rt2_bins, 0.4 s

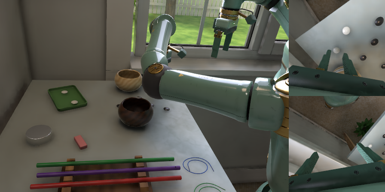R 449 -153 175, 0 0 -100, 0 100 0, 110. L 616 15 43, 0 0 -100, -1 100 0, 34. Camera 177 749 437, 49 -73 -48, -80 -59 8

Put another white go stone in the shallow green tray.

0 128 128 128 128 128 128 0 128 127 123 128 128 128 177
